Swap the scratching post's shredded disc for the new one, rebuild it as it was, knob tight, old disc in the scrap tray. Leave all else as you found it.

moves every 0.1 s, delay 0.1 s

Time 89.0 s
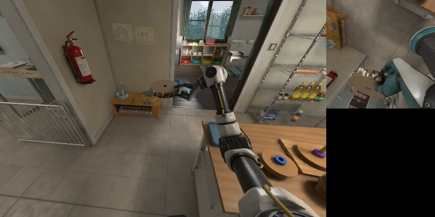C537 R517579398406508534507600497015t515526625i515567625m507545563r490543556l478542551e564595314 E480536

B541500475
B536500478
B530500482
B522500486
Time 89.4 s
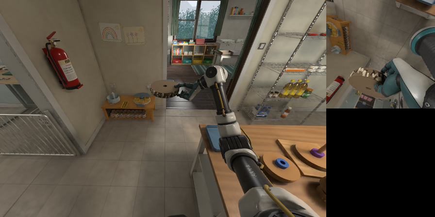C537 R517579398406508534508600497015t515526625i515567625m507545563r490543556l478542551e564595313 E480536

B515500491
hold
hold
hold
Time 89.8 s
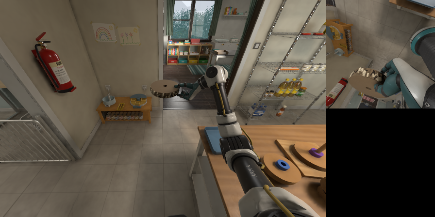C537 R517579397406508534507600497015t515526625i515567625m507545563r490543556l478542551e565595313 E480536

hold
hold
hold
hold
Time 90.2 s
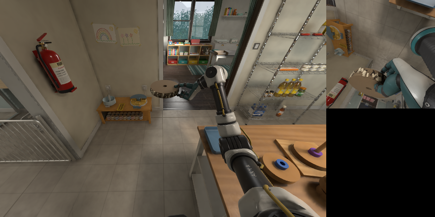C537 R516579398406508534507600498015t515526625i515567625m507545563r490543556l478542551e563595314 E480536

hold
hold
hold
hold
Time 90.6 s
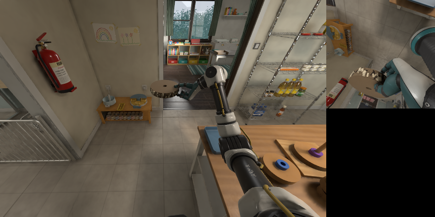C537 R517579398406508534507600497015t515526625i515567625m507545563r490543556l478542551e564595314 E480536

hold
R509504497499501499500
R520510495499502499500
R534519493498504498500
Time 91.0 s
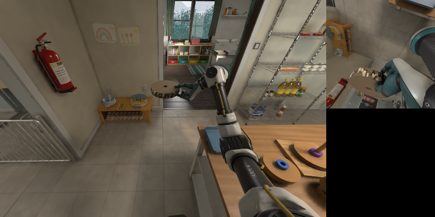C537 R519580398407509535508600497015t515526625i515567625m507545563r490543556l478542551e564595314 E480536

R542524492497505497500
R546527492496505496500
R547527491497505496500t503517495i502484495
R547528491497506496500
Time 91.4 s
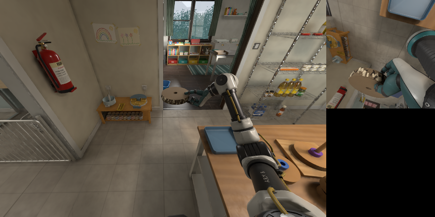C537 R534590396410514540512599492015t515526625i515567625m507545563r490543556l478542551e578595307 E480536

R547528490497506496500
R548528490496506496500
R548527490496506496500
R548528490496506496500
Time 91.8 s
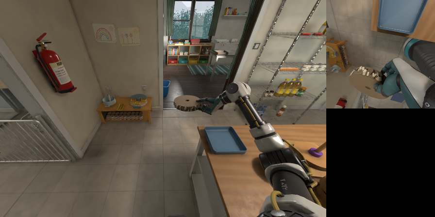C537 R552602393414521546516598486015t516526625i515567625m507545563r490543556l478542551e592592297 E480536

R548528490497506496500
R548528489497507495500
R547527488497507495500
R546527487497507496500t500517495
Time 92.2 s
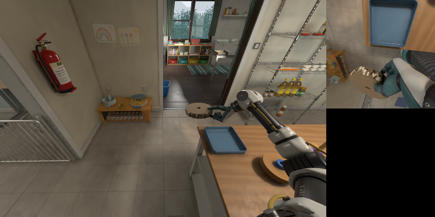C537 R571613390419527552520596481015t517526625i515567625m507545563r490543556l478542551e603585288 E480536

R546528487497507496500
R547528486497507496500
R546529485497507496500
R545530484498508496500
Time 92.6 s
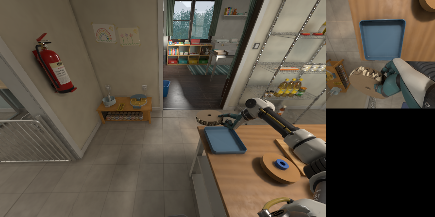C537 R589625386426533558523594475015t516526624i515567625m507545563r490543556l478542551e609578283 E480536

R543531484499508496500
R540534483500509496500
R535536484500509496500
R525534486500508496500
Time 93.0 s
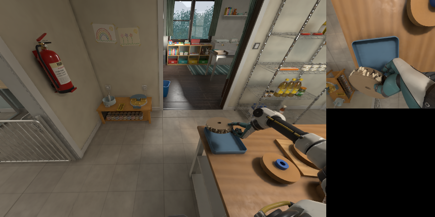C537 R606638381434537565524593471015t516526624i515567625m507545563r490543556l478542551e612574279 E480536

R516528490501507497500
R507516494
hold
hold
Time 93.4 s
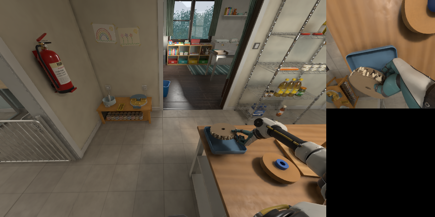C537 R612648378440539570525592470015t516526624i515567625m507545563r490543556l478542551e611577277 E480536

hold
hold
Rt500517495
hold
